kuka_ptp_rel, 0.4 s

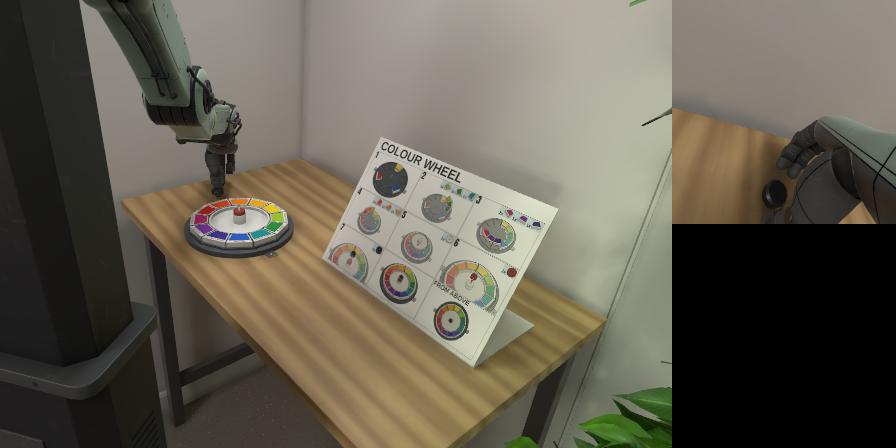R joints -14 35 40 11 -38 -18, 745 211 27, 0 0 -100, 90 43 0, 53, tips 20 20 149, 30 93 150, 8 92 150, -14 48 80. Torso joints 843. Base. Camera -436 -395 615, 86 19 -47, 24 -97 5

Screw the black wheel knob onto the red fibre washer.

PTP_REL {A1 -0.02, A2 1.04, A3 -3.19, A4 0.55, A5 2.09, A6 -0.68}
GRIP(22.4)
SET_thumb({thumb_x 0.3, thumb_y 11.5, thumb_z 0.1})
SET_index({index_x 0.0, index_y -14.1, index_z 0.1})
SET_middle({middle_x 0.0, middle_y -13.8, middle_z 0.1})
